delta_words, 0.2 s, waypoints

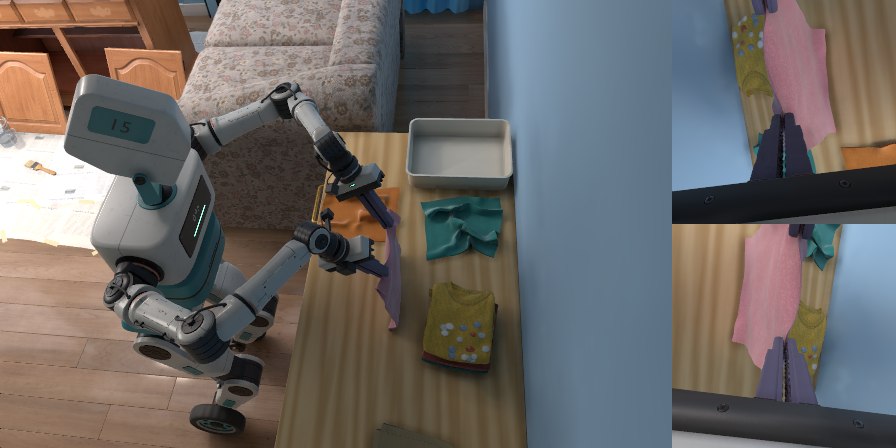R -29 1234 778, 54 83 15, 84 -53 -12, 4. L -8 1235 927, 47 83 -29, -84 52 12, 4. Base. Camera 1493, -9 79 60, 99 11 0

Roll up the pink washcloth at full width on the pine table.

R left 23 down 17 away 4 tipleft 2 close 2 L left 23 down 18 away 3 tipleft 2 close 2
